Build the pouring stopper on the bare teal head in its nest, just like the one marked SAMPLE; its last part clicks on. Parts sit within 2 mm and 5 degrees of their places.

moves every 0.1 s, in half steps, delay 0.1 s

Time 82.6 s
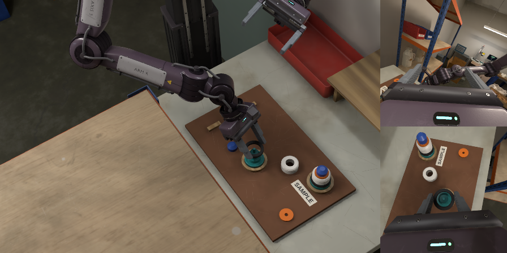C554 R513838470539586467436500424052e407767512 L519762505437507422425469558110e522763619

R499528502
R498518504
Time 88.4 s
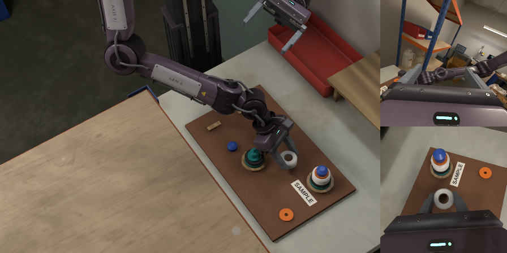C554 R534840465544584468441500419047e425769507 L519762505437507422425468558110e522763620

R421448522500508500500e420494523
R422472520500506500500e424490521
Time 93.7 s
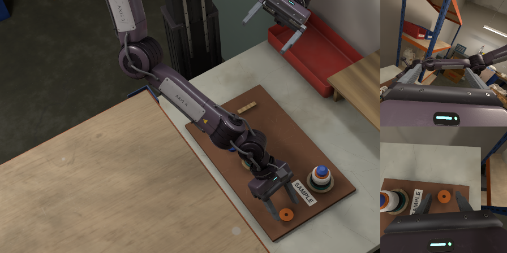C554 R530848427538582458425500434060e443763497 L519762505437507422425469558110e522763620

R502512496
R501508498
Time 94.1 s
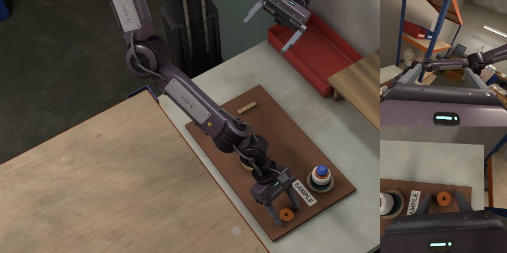C554 R531851426538582458425500433060e447762497 L519762505437507422425468558110e522763620

hold
hold
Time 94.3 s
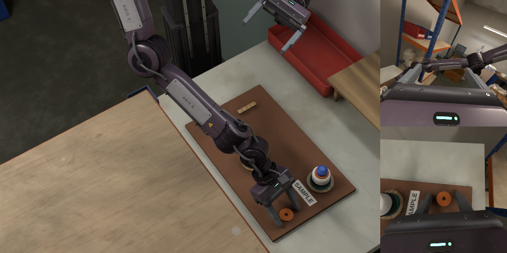C554 R531852426538582458425500434060e448762497 L519762505437507422425469558110e522763620

R499498502500500500460
R499498502500500500460
R499498502500500500460
hold
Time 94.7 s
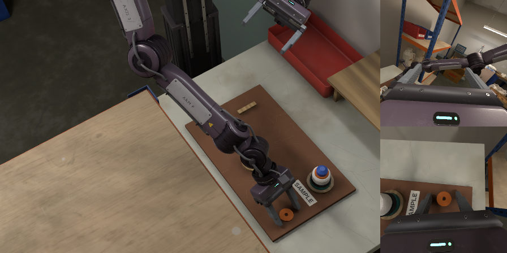C554 R531852426538582458425500434060e448762497 L519762505437507422425468558110e522763620

R499498502500500500460
R499498502500500500460
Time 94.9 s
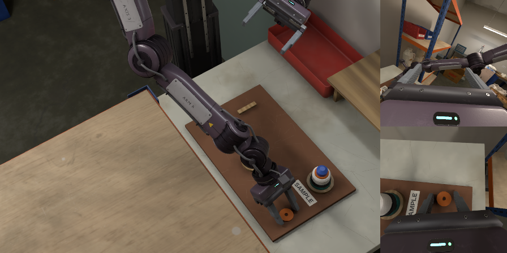C554 R531852426538582458425500434043e448762497 L519762505437507422425468558110e522763620

R499498502498500499490
R497498501498500499490
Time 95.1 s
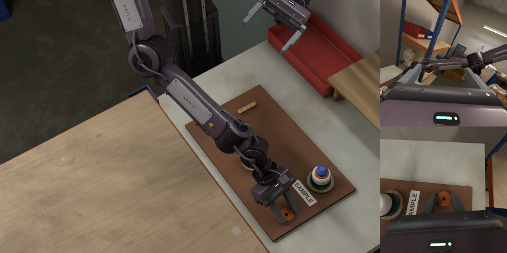C554 R531852426538583458425500434036e448762497 L519762505437507422425468558110e522763620

R497498501500500500490
hold
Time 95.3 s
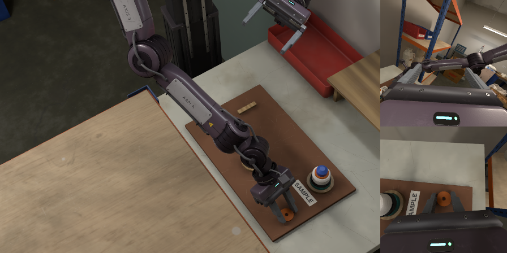C554 R531852426538582457425500434036e448762497 L519762505437507422425468558110e522763620

hold
hold
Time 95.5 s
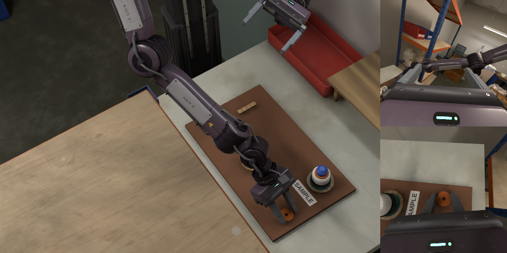C554 R531852426538582457425500434036e448762497 L519762505437507422425469558110e522763620

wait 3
R496480507
R493462514
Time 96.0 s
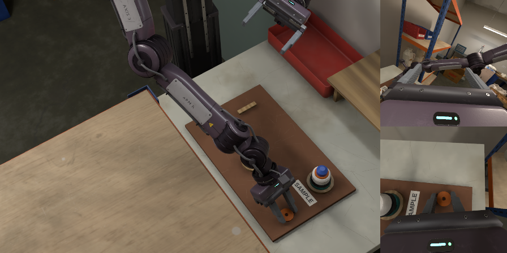C554 R531852426538582458425500434036e448762497 L519762505437507422425468558110e522763620

R483450532500498500500
R477442553500494500500
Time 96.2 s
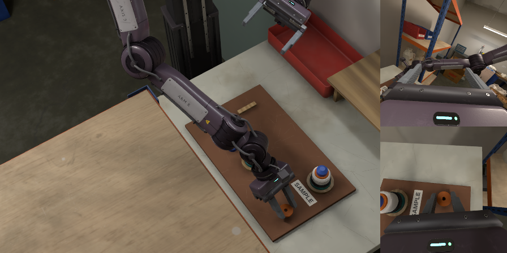C554 R530847428538582457425500434036e443763497 L519762505437507422425468558110e522763620

R470448570500492500500e422520529
R467458580500492500500e425516535
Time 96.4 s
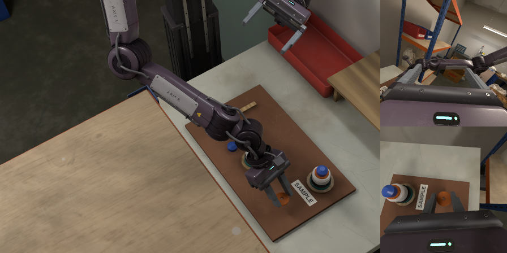C554 R528840434539582458427500432036e434765499 L519762505437507423425468558110e522763620

R464468585500490500500e428510534
R463476587500490500500
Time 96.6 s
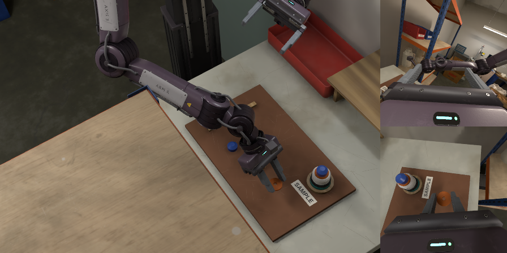C554 R524836443540582460429500429036e426767503 L519762505437507423425469558110e522763620

R463482587500492500500
R467486584500492500500
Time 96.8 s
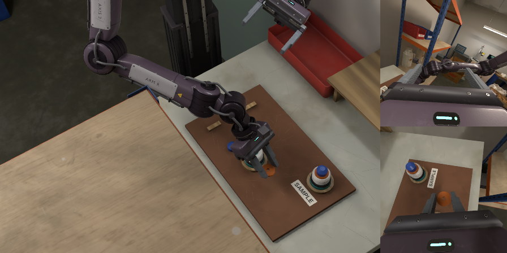C554 R520834453542582461432500427036e417767507 L519762505437507423425469558110e522763620

R470492575500494500500
R476498559500494500500
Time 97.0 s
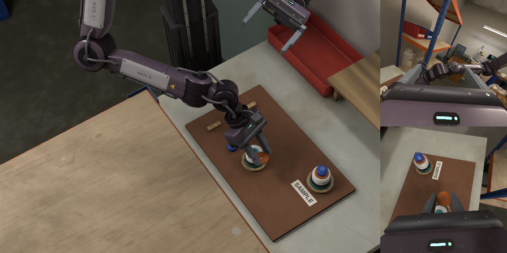C554 R516832462543582462434500425036e410767509 L519762505437507422425469558110e522763619

R483502541e478498516
R489506526
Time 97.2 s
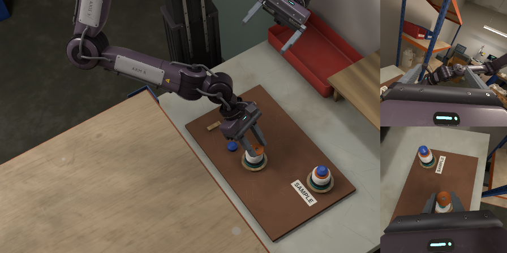C554 R513832468543582463436500423036e405766512 L519762505437507422425469558110e522763619

R495504513
hold
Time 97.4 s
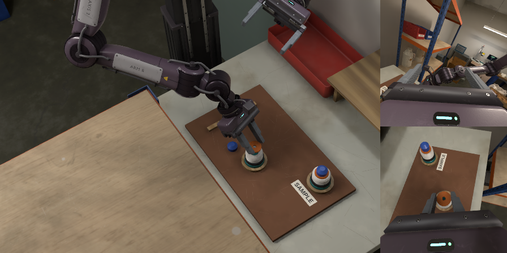C554 R513833470544582463436500424036e404766512 L519762505437507422425469558110e522763619

hold
R499502502503500504500
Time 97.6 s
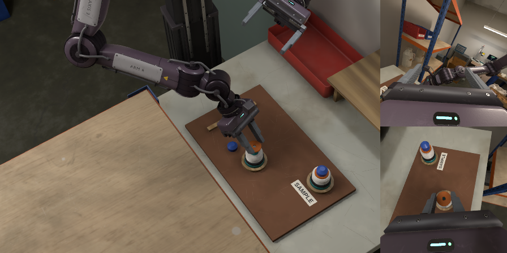C554 R513833470543582463436500423036e404766512 L519762505437507422425469558110e522763619

R499504502503500508500
R499504502502500510500
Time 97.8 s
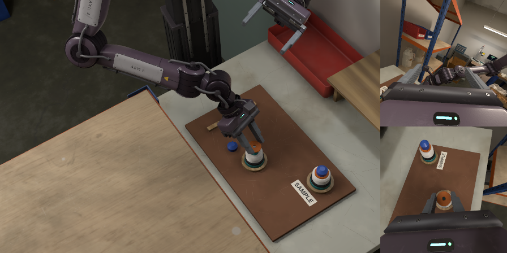C554 R513834470541584464436499424036e405766512 L519762505437507422425469558110e522763619

R499504502502500510500
R499506502
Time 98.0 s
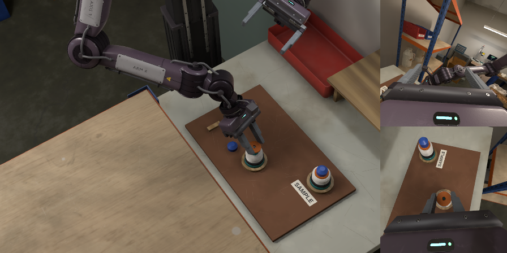C554 R513834470538586465436497423036e407767512 L519762505437507422425469558110e522763619

R499508502501500503500
R499512502
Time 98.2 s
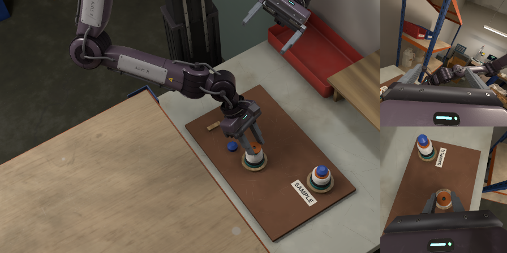C554 R513835470537586465436496423036e408767512 L519762505437507422425469558110e522763619

R499514502
R499514502
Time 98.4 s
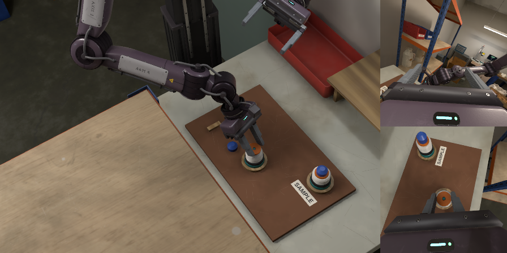C554 R513837470537586465436496423036e408767512 L519762505437507422425469558110e522763619

R499514502
R499508502
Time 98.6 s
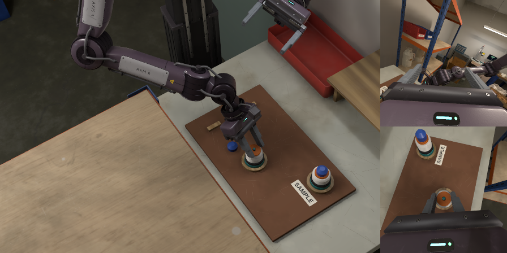C554 R513839470537586465436496423036e408767511 L519762505437507422425469558110e522763619

hold
R499500502
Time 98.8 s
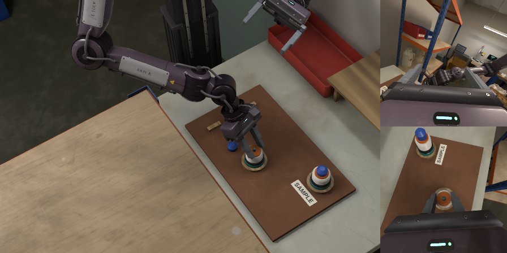C554 R513839470537586465436496423036e408767511 L519762505437507422425469558110e522763619

hold
R499500502500500500524
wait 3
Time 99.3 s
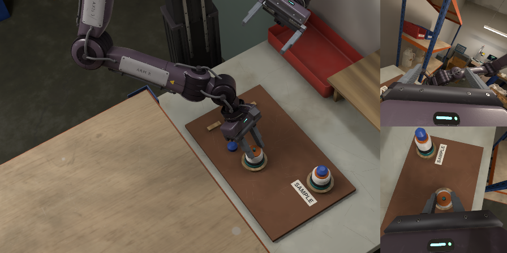C554 R513839470537586465436496423036e408767511 L519762505437507422425469558110e522763619

hold
hold
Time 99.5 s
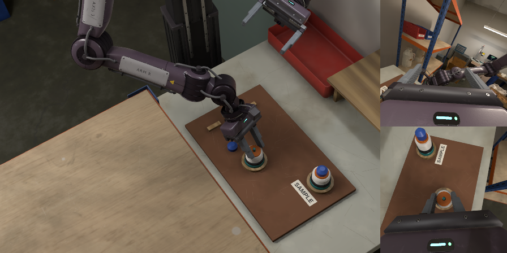C554 R513839470537586465436496423044e408767511 L519762505437507422425469558110e522763619

hold
hold
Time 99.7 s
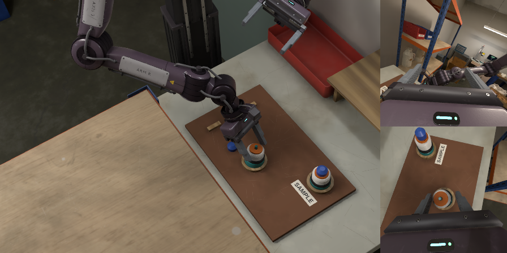C554 R513839470537586465436497423060e408767511 L519762505437507422425469558110e522763619

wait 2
R500498500
R498494499
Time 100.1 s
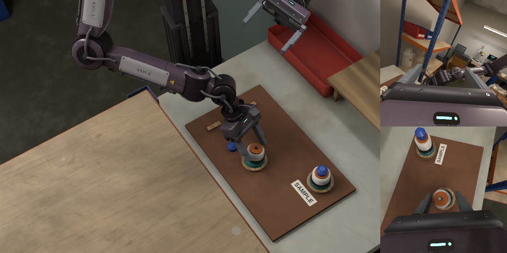C554 R513839470537586465436497423060e408767511 L519762505437507422425469558110e522763619

R498490499
R497488501
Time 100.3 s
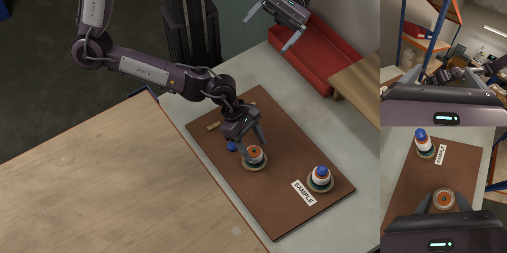C554 R513838470537586465436496423060e408767511 L519762505437507422425469558110e522763619

R499486502
R499484502
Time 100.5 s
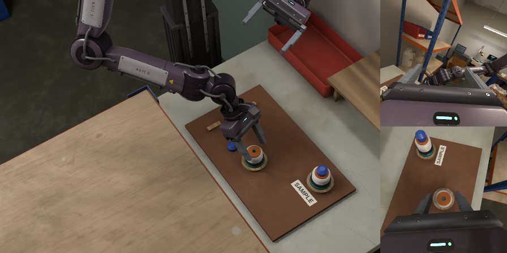C554 R512837470537586465436496423060e408767511 L519762505437507422425469558110e522763619

R500488500
hold
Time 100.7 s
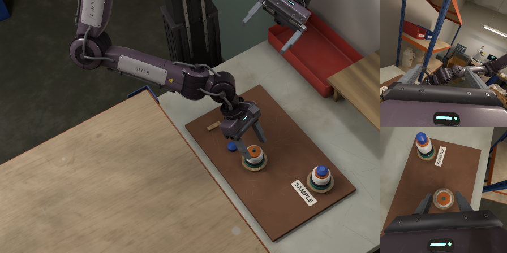C554 R512836470537586465436496423060e407767511 L519762505437507422425469558110e522763619

hold
hold
R494490508500500500492
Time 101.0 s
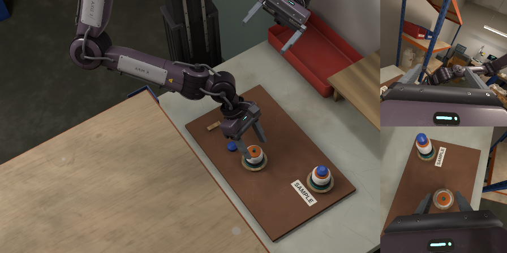C554 R512836469537586465436496423060e408767511 L519762505437507422425469558110e522763619

R484484517
R467496528501500498500
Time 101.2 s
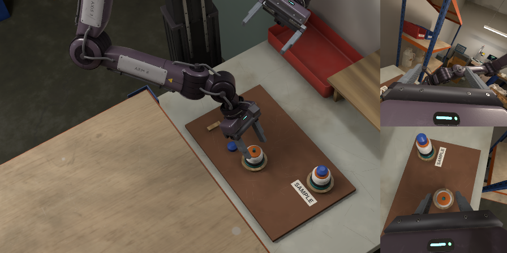C554 R512835470537586465436497423060e407766511 L519762505437507422425468558110e522763619

R455512539
R449524546502498496500e451484520
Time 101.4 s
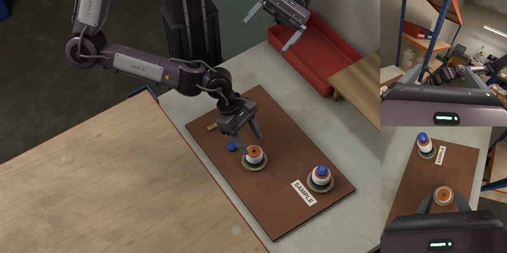C554 R508834474537586466436497423052e400764513 L519762505437507422425468558110e522763619

R450532548
R456536540501500498500
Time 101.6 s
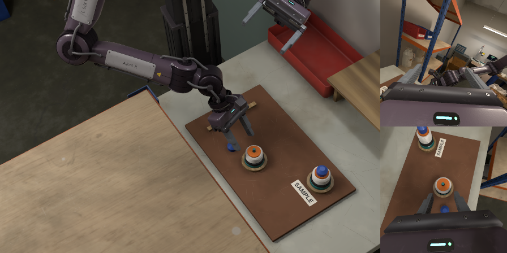C554 R503837478538586466436498423052e398763514 L519762505437507422425469558110e522763619

R468532531501500498500
R479526518501500498500
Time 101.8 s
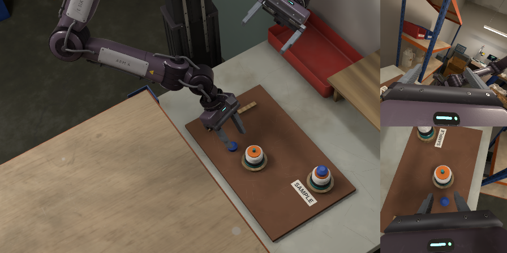C554 R498841483539586467436499423052e393761516 L519762505437507422425469558110e522763619

R490518511
R495510504
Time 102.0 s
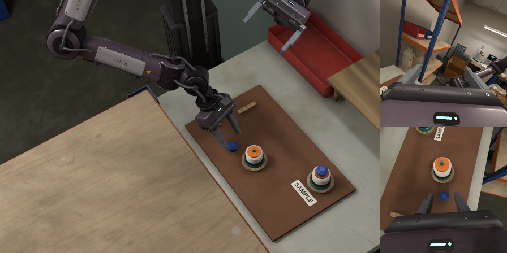C554 R496844484540586467436500423052e392761517 L519762505437507422425469558110e522763619

hold
hold
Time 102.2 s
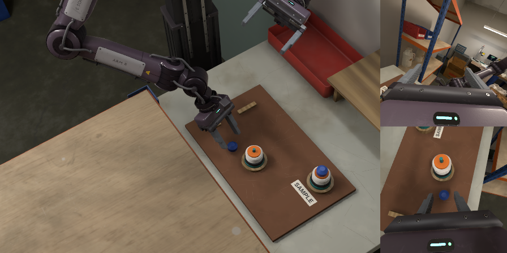C554 R495845484540586467436500423052e392761517 L519762505437507422425469558110e522763619

R501498503
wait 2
R505514498
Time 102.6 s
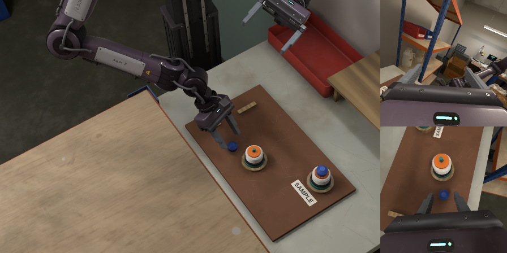C554 R495845485540586467436500423052e392761517 L519762505437507422425469558110e522763619

R510528494
R510528494
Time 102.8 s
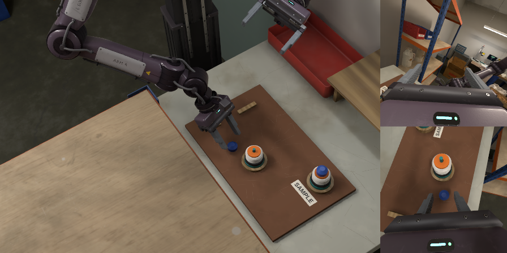C554 R496846484540586467436500423052e393762517 L519762505437507422425469558110e522763619

R506522497500500500460
R503512499500500500460
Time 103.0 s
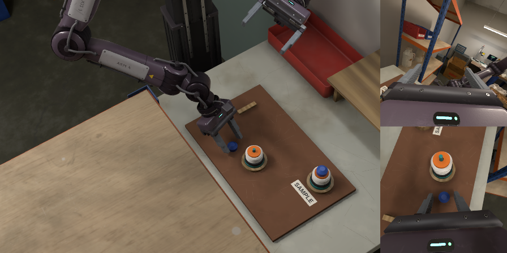C554 R497850483540586467436500423052e396763517 L519762505437507422425468558110e522763619

R500504500500500500460
hold
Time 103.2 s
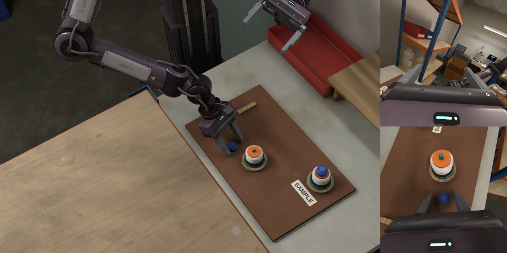C554 R498851483540586467436500423052e396764517 L519762505437507422425468558110e522763619

R500498500500500500461
hold
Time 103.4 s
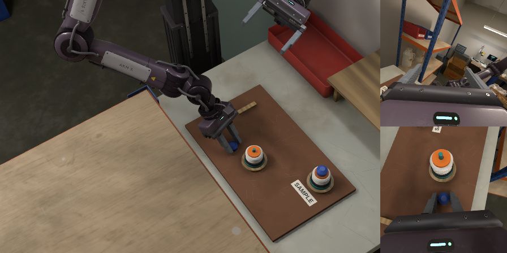C554 R498852483540586467436500423029e397764517 L519762505437507422425469558110e522763619

hold
hold
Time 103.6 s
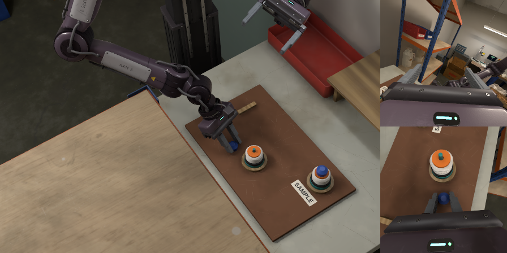C554 R498851483540586468436500423029e397764517 L519762505437507422425469558110e522763619

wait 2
R500480500
R506460497
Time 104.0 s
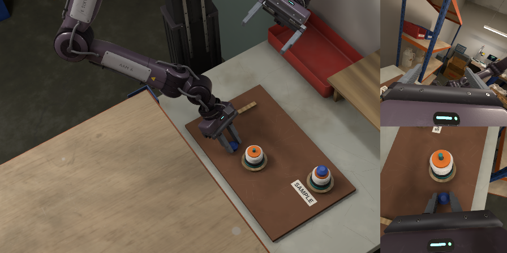C554 R498851483540586468436500423029e397764517 L519762505437507422425469558110e522763619

R519442485
R530430473e508502493
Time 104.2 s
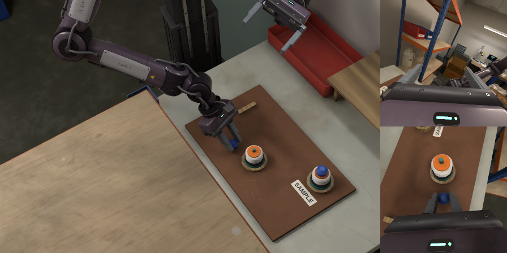C554 R499846482540586468436500423029e396762515 L519762505437507422425469558110e522763619

R541432465
R547442462
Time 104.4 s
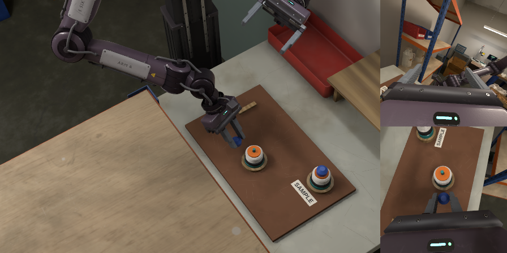C554 R503838478540586467436500423029e398763514 L519762505437507422425469558110e522763619

R546458463
R539478469
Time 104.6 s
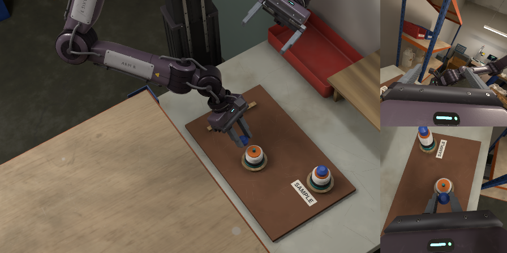C554 R508832474540586467436500423029e402765513 L519762505437507422425469558110e522763619

R525498479
R509512491
